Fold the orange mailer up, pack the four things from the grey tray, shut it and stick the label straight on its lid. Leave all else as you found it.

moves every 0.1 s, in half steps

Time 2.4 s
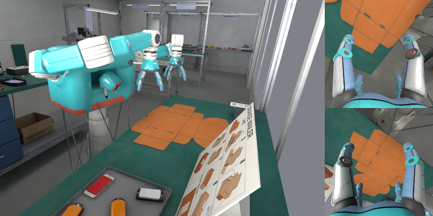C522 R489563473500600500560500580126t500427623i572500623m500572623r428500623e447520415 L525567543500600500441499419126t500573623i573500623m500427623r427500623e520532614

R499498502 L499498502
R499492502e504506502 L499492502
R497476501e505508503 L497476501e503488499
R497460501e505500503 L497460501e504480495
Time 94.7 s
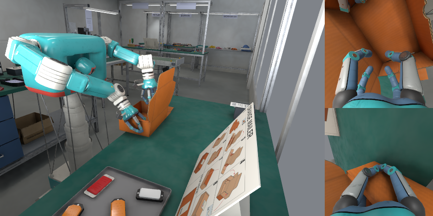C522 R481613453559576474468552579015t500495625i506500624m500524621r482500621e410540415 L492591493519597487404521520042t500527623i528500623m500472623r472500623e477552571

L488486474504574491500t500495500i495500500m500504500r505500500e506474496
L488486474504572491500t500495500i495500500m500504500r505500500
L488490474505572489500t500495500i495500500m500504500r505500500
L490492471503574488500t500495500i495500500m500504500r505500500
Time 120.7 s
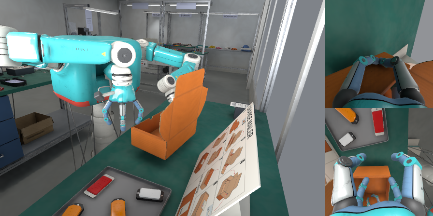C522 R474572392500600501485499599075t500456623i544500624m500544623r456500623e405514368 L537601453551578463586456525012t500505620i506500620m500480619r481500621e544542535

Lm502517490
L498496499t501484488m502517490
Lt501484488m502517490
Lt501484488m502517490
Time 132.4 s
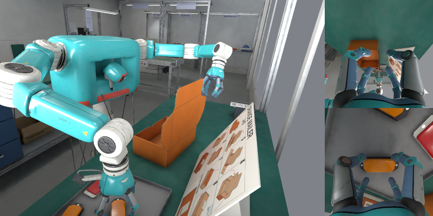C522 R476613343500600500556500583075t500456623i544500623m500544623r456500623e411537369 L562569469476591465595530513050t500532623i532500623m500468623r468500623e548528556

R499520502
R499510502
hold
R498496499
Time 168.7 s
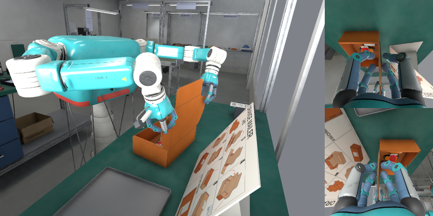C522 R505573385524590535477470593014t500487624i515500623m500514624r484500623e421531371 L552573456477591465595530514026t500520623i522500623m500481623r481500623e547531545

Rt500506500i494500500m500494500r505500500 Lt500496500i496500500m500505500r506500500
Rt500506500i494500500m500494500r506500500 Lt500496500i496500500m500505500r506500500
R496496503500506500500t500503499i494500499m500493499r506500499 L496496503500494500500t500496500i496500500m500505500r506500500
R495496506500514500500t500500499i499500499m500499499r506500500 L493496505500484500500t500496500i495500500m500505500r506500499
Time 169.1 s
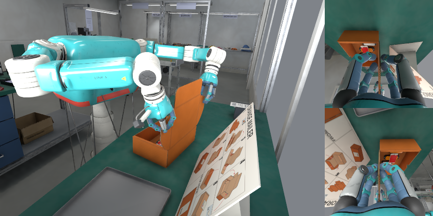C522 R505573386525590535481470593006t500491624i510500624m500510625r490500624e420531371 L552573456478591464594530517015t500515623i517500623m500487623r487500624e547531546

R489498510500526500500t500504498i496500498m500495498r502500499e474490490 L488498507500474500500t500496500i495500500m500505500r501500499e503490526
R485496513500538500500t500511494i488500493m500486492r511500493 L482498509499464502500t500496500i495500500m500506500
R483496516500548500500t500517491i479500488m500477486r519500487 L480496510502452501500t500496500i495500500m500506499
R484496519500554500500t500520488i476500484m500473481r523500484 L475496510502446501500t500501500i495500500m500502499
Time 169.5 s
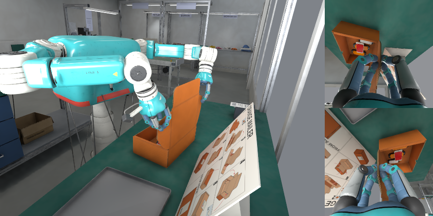C522 R503573388533591527505470595004t500492624i508500623m500509624r493500623e413529369 L549573457488591460587530540008t500513624i512500623m500491624r488500623e548528551

R485494522500560500500i478500485 L471496506500442500500i495500500m500500499
R485494526500564500500r521500485 L470496503499438502500i495500500
R489494528503564499500 L469496501501436503500i494500500
R493496528503564499500 L469498496501434503500t500497499i495500499m500501500r501500500
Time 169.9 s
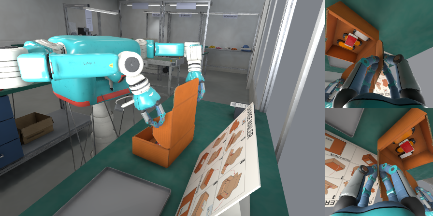C522 R500573393542591507551470580003t500492624i507500623m500508624r493500622e409526367 L543573458509591459555530578013t500517624i507500624m500491623r488500623e548525553

R497496530502566501500 L470498492501434503500t500490495i490500493m500511494r510500495
R499496530500566500500 L472498489501436503500t500483491i482500486m500520488r519500489
R501496529500564500500e542484514 L474498485500436500500t500480488i478500482m500524483r522500485
R506496529502564501500e551488518 L475498483500434500500t500482490i479500484m500524483
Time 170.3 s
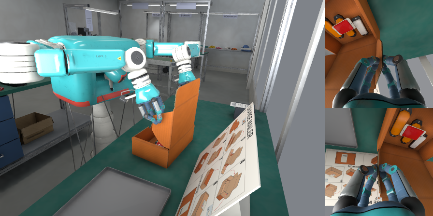C522 R500573399540591487583470547003t500492624i507500623m500508624r493500622e415523369 L537573455528590468513530595007t500512622i505500622m500492623r491500621e547523543

R509496528502564501500 L479498483502436501500t500484491e485490433
R510496525500562500500 L484498483502438501500m500523484
R512496521500558500500 L484500481502440501500
R513496519500556500500 L487500481499444502500
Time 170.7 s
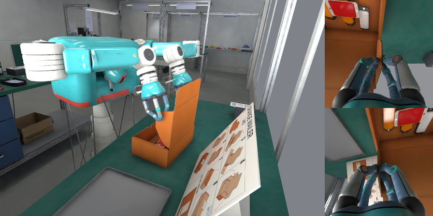C522 R503573404530591471595471506003t500492624i507500623m500508624r493500622e427522375 L534572451539591483470530590007t500512622i505500622m500492622r492500621e543522529

R513496515500552500500 L491500482499450502500
R512494512499546497500 L493500483502456501500
R507496508498532499500 L495500487502466501500
R503496504500520500500i479499486r521499485 L498502495500480500500
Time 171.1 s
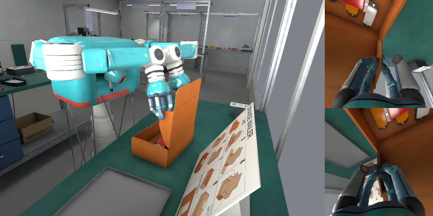C522 R505573406521591464593470480003t500492624i507500623m500508624r493500622e436523381 L533572448542591494446530579007t500512622i505500622m500492623r492500621e538522519

R501494503 L500502500500492500500
Li479499485m500524483r520499487
L501500503500498500500i479499485r520499487
Li479498485r520498487
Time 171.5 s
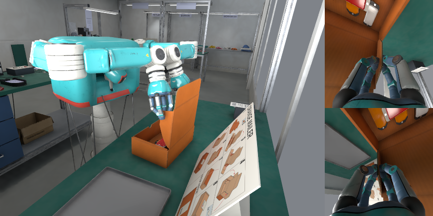C522 R505572406520591463593471477003t500492624i507500623m500509624r493500622e437523382 L533572448542590495444530577007t500512622i505500622m500492623r492500621e538522518

R498496499t500518489i482499488m500476483r519499487 Lt500487492i481498486m500522485r518498488
R496496498498498499500t500508496i491500495m500488494r509500495 L501500503500502500500t500494497i491499495m500510494r508499495
R495498497498494499500t500499500i501500500m500501500r499500500 L502500505500506500500t500501500i501500500m500499500r499500500
R489496495500478500500t500498500i502500500m500502500r498500500 L503500512500522500500t500502500i502500500m500498500r498500500
R482494491500456500500t500497500i502500500m500502500r497500500 L503498521500542500500t500502500i503500500m500497500r497500500
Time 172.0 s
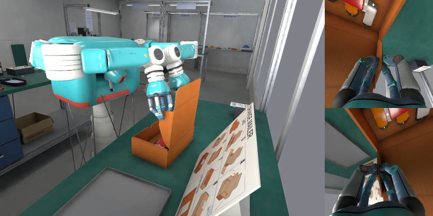C522 R504572405523591465594470484007t500490624i509500623m500511624r491500623e435523380 L533572449542590492450530581010t500514623i507500622m500490623r490500622e539522520

R475490488501444498500t500497499i503500499m500503499r497500499 L504494529500552500500t500503500i503500500m500496500r497500500
R468486487501442498500t500491499i509500500m500509499r490500500 L503488530500556500500t500510500i515500500m500487500r490500501
R460478485500442500500t500483498i517500500m500518498r482500500 L499480535498556499500t500519499i521500500m500478499r483500501
R451472486499442502500t500479497i517500500m500517499 L496474545498554499500t500519499i518500501m500482500r485500501
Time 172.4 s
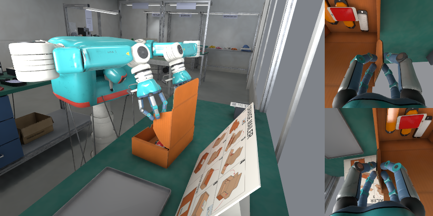C522 R498570402536591478592470525025t500480624i517500623m500518623r483500623e420522372 L534571455535590476487530594031t500524623i518500622m500480622r481500622e545522534

R448456484502442501500t500486498m500511500 L496466554500554500500t500511500m500490501
R446442483505446503500t500497500i507500500 L500460560499554502500t500499501m500498501e510478594
R481426489514470509500t500503501r497500500 L522456551498540514500t500494500
R531410499523504518500 L556454536498524532500t500495500r499500500
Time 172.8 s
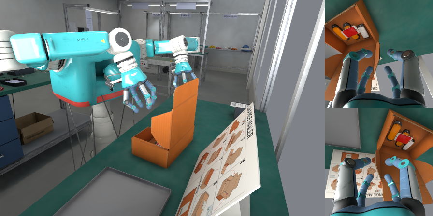C522 R489560399540592494578470554047t500468622i528500623m500529623r472500623e406516367 L534564465523591465519531593050t500533623i528500623m500470623r472500623e547518554

R565406509528526525500t500502501 L585460516498506546500i501500500
R576406512527534526500 L596464499498490550500
R579426520516532521500 L591466490499484548500
R586454534501528516500 L585470490500484547500
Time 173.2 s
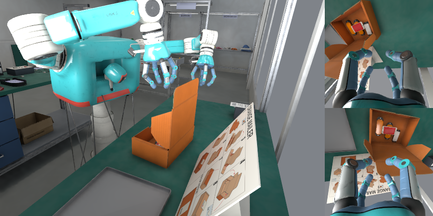C522 R505539402522597507592477530045t500471623i529500623m500529623r471500623e427508378 L553555467487592463504538593046t500530623i529500623m500471623r471500623e547520558

R594480545489522514500e608466594 L567478494501488536500
R598496549481518513500e607470614 L531488499
R578500542480512510500 L505496503499498502500
R535498524
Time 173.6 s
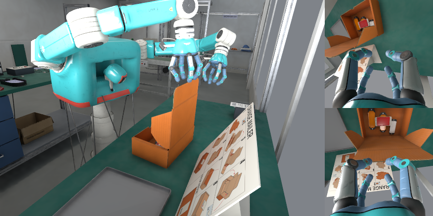C522 R525537412511599494598490520045t500471623i529500623m500529623r471500623e450502400 L562553467474589462493538592046t500530623i529500623m500471623r471500623e547522552

hold
L497496496
hold
R497506505t500506500i496500500m500495500r504500500
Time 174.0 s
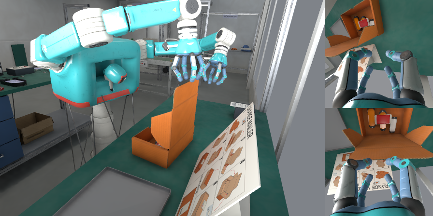C522 R526538412511599493598490519045t500471623i529500623m500529623r471500623e451502402 L562552466475589462493538592046t500530623i529500623m500471623r471500623e547522552

R491524505498498499500
R489536504498496499500t500506500i496500500m500495500r504500500
R489532504498496499500t500506500i496500500m500495500r504500500
R491524505500496500500t500505500i496500500m500495500r504500500
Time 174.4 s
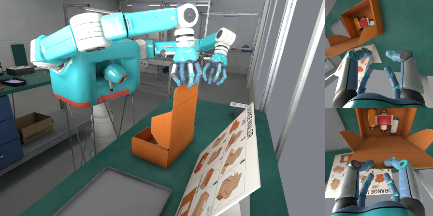C522 R524544413512599492597490521034t500477623i525500623m500524623r474500623e449505398 L562552466475589462493538592046t500530623i529500623m500471623r471500623e547522552

R493518505t500506500i496500500m500495500r504500500
R494514504501498498500t500506500i496500500m500495500r504500500
Rt500505500i496500500m500495500r504500500
Rt500506500i496500500m500495500r504500500
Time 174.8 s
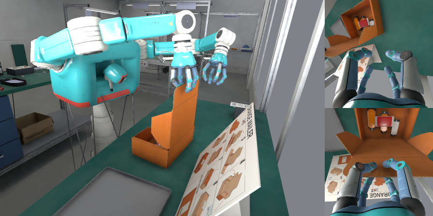C522 R523548414512599493597490523021t500484623i521500623m500519623r479500623e448507396 L562552466475589462493538592046t500530623i529500623m500471623r471500623e547522552

Rt500506500i496500500m500495500r504500500
Rt500506500i496500500m500494500r505500500
Rt500506499i495500500m500494499r505500500 L497498501
R496496503t500506499i495500500m500494499r505500500
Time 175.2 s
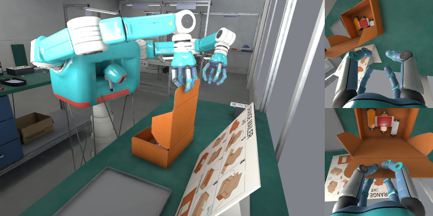C522 R523548414513599493597489523009t500491624i517500623m500513624r483500623e448507396 L562552466475589462493538592046t500530623i529500623m500471623r471500623e547522552

R493496505498500499500t500501499i495500500m500499499r505500500
R489498508i495500500r505500500
R485500508499500497500i495500500r505500500
R481502511499500497500i495500500m500499500r501500500
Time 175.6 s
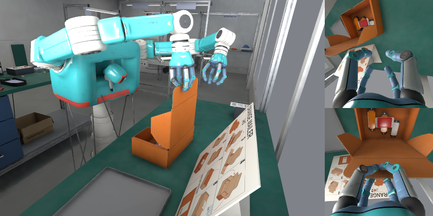C522 R521548415514599492597489523007t500492623i511500623m500512623r488500624e447507395 L562552466475589462493538592046t500530623i529500623m500471623r471500623e547522552

R481504513497500496500i495500500
R479506512492500489500i494500500r499500499
R476512513483500474500t500503498i494500497m500494497r508500496
R475516515477500460500t500512492i482500487m500481488r521500487e461490466
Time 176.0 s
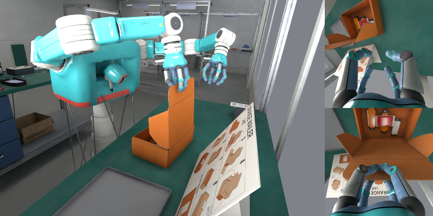C522 R517550417524596485595480524007t500492623i507500624m500512623r488500623e442507390 L562553467475589462493538592046t500530623i529500623m500471623r471500623e547522552

R475518515472500456500t500520486i472500476m500471478r531500478e464494469
R476524513472500456500t500522484i468500472m500469475r533500474e474504476
R481530511474500457500t500520486e485512484
R485536508473500458500i469500473r531500475e497516492
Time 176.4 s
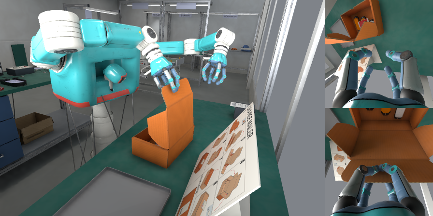C522 R513552420554577467583455532001t500495621i507500623m500509622r491500622e436506384 L562552467475589462493538592046t500530623i529500623m500471623r471500623e547522552

R488542506473502458500m500471477
R494546504473502458500t500520485i469500473r530500476
R496548500473500458500r531500475
R498550499473500458500
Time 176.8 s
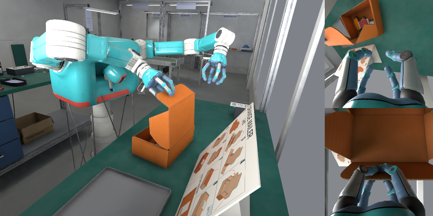C522 R511557421574550454567439541002t500494622i506500622m500509621r491500622e439512384 L561552467475589462493538592046t500530623i529500623m500471623r471500623e547522552

R501552498474500461500
R504552497475500464500e532560522 Le500502500
R506548496479500465500e529558523
R507544495481500471500e525554523
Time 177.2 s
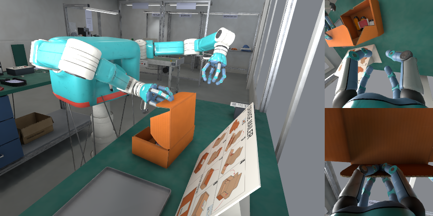C522 R512563421585508448541429557003t500493623i507500623m500509622r491500622e445524389 L562552467475589462493538592046t500530623i529500623m500471623r471500623e547522552

R507542495483500476500e521546521
R507538495486500482500e518540522
R507534495492502489500
R504528495495502497500
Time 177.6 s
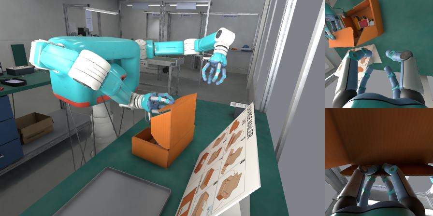C522 R513566420584485448528429565003t500492623i508500623m500509622r491500623e449531393 L561552467475589462493538592046t500530623i529500623m500471623r471500623e547522552

R502524496
R501522498503500508500
hold
hold
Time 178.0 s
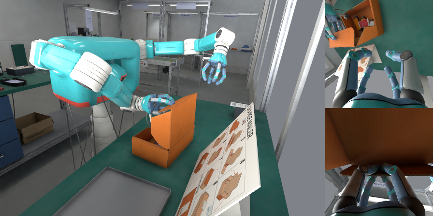C522 R513567420583480448525430567003t500492623i508500623m500509622r491500623e450533394 L561552467475589462493538592046t500530623i529500623m500471623r471500623e547522552

R501522498501500507500t500519486i472500476m500474480r528500478 Lt500508500i508500500m500492500r491500500
R498524499498500504500t500498497i495500493m500496495r505500494 Lt500516500i517500500m500484500r483500500
R488518507503502508500t500469502i529500501m500528503r472500502 Lt500521500i521500500m500479500r478500500
R473508516507502517500t500458501i542500500m500540502r462500502 Lt500515500
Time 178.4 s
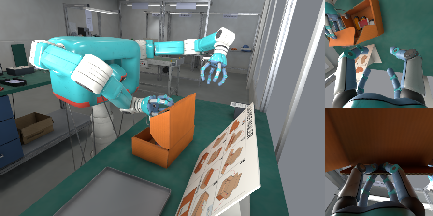C522 R512568420583478449523430568008t500489622i509500623m500510621r489500622e450534394 L562552467475589462493538592066t500540623i539500624m500461623r461500623e547522552

R456486523513500524500t500463500i543500500m500543501r458500500
R445472527519500529500i526500498m500535495r465500495e468508465
R448460506527498537500i511500499m500517497r475500494e444500442 Lr499500500
R457452475532494544500m500502500r489500497e422460427
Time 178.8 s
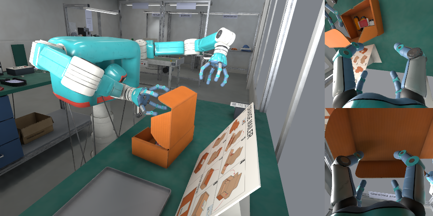C522 R503566425585502448538429559093t500449623i551500623m500555622r445500622e443534386 L562552467475589462493538592089t500552623i551500623m500449623r449500623e547522552

R468448456537490544500m500495501r504500501e400424421 Li501500500
R474450448538488545500m500494501r510500503
R477450442538490545500m500496501
R478450439538490545500r506500502 L496496498
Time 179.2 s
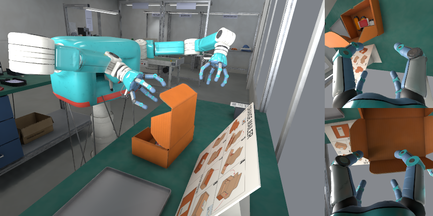C522 R496556415581544461558431543092t500448623i552500623m500553622r444500622e418516371 L562552466475589462493538592089t500552623i551500623m500449623r448500623e547522552

R483454439538488545500r503500501 L486496482500498500500
R490458442541488544500 L473494465
R512470448542484542500 L465492457502498501500
R535484455541478540500e496492500 L468492456e496490467
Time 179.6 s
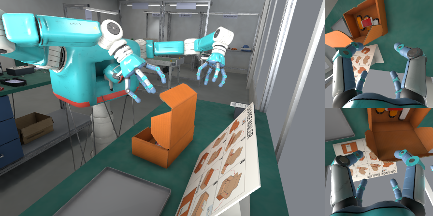C522 R494547401560579489578444528090t500448623i552500623m500552623r448500623e400506369 L557551460475589462492537593089t500552623i552500623m500449623r448500623e547521547

R554500462540476537500e552512507 L469494458500496500500
R564508469537474533500e583530511 L470492461
R559512473533476529500e592536517 L473492465
R552510474528480525500e587528526 L477494469500498500500
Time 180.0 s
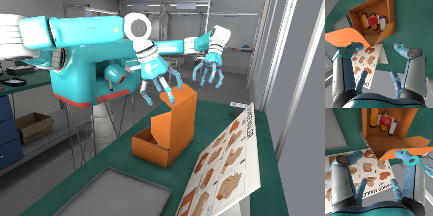C522 R507548394537590523585457529090t500448623i552500623m500552623r448500623e416510372 L551551451476589462490537592089t500552623i552500623m500449623r448500623e546519540

R547508476525482521500e587524535 L477494474
R532504484517488515500 L482494482
R512502493
R501496498500500500500
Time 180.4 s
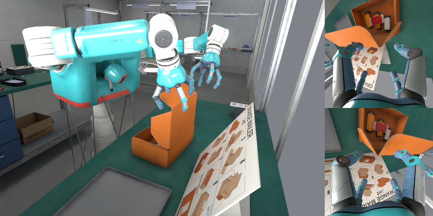C522 R513550391524589539587463532090t500448623i552500623m500552623r448500623e429514377 L548550447476589462490537592089t500552623i552500623m500449623r448500623e545518537

hold
hold
hold
L500498500
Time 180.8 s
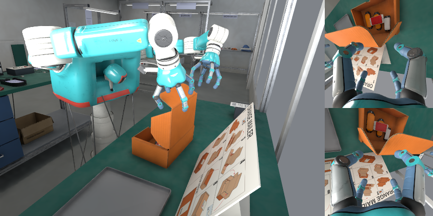C522 R513550391524589538587463532090t500448623i552500623m500552623r448500623e429514377 L548550447476589462490537592089t500552623i552500623m500449623r448500623e545519537

hold
L499498502
hold
L499498502
hold
R496500503 L497500501
R496512509 L490512497497500501500
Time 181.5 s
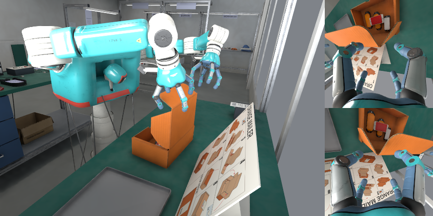C522 R513550391524589538587463532090t500448623i552500623m500552623r448500623e429514377 L548551447476589462490537592089t500552623i552500623m500449623r448500623e545519537

R495524515503500499500 L484524497
R496528518504500497500 L483528498496498503500
R493528519506500496500 L482528500494498504500
R488526516510500494500 L480526504490500506500
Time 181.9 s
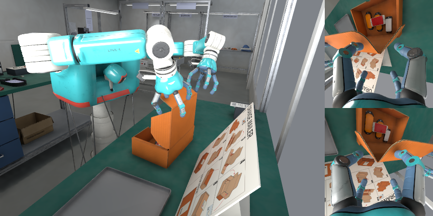C522 R513556394525588540587461531090t500448623i552500623m500552623r448500623e427518375 L545556446475588459488539591089t500552623i552500623m500449623r448500623e546523539

R484526515513498491500i499500500 L481526507487500509500
R486528515513498491500 L480524506485500508500
R490526520511498492500 L478522500488502506500
R494520526503496495500 L474518494496504500500
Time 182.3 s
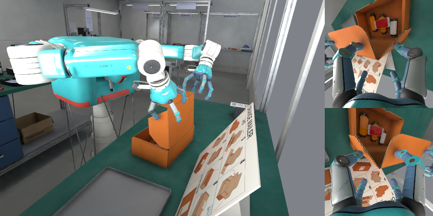C522 R510563398531582549583452528090t500448623i553500623m500552623r448500623e421524372 L540563446470582451486547587089t500552623i552500623m500449623r448500623e547530544

R498514532496494498500 L470512488500506496500
R498512537492494498500i498500500 L469510485501508494500
R498512537492492498500 L468510487502508492500
R493516534492492498500t500502501e502496501 L468512493502508492500
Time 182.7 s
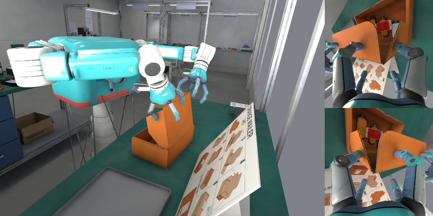C522 R509566405529583547581452534092t500447623i553500623m500552623r448500623e422525372 L534566444471583453494547588091t500553623i552500623m500449623r448500623e546531541

R488518530492494498500i498500500 L467516500501506494500t500498500
R482518524493494497500i497500500 L468518507501506494500e500498500
R480518524493494497500t500503500 L471518510501506494500t500497501
R479522521492494498500i496500500 L471520510501506494500t500497501
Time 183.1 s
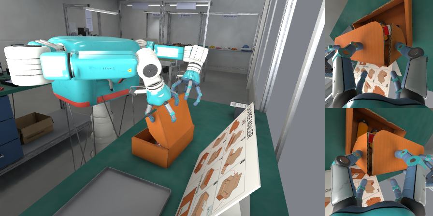C522 R506570410528585544579453541091t500447623i553500623m500552623r448500623e420524371 L528570445473585455501546589091t500553623i552500623m500449623r448500623e546531541

R480524519492494498500t500503500 L472524511501506494500i499500500
R481524517492494498500t500503500i496500501 L475526510502506492500t500496500
R481526516490496497500 L477526511503504490500
R484528515488496497500 L480528510503504488500
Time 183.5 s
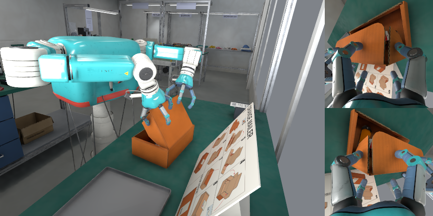C522 R501575414526588540576455547090t500448623i553500623m500552623r448500623e418525370 L522575447476588458508545589090t500552623i553500623m500449623r448500623e546532542

R486530515486496498500i495500501 L480530508504504487500i498500500
R487530514482498496500 L480530506503502484500
R489528514482500491500 L482530505502500481500i497500500
R490528511483502490500i494500501 L485528504501498480500
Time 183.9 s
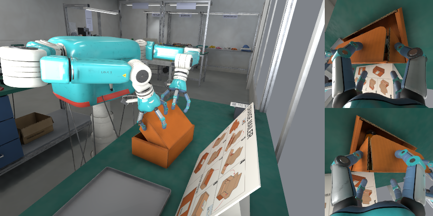C522 R498582416528591530573459554090t500448623i553500623m500552623r448500623e417525370 L518582449486591461515541590089t500552623i553500623m500449623r448500623e546532540

R491528509483504490500 L488528503498496481500
R494528508484506488500 L489528504496496480500
R494526508484506488500 L489526504496494480500i496500501
R495526506483504490500t500503501i494500500 L490526502499494479500
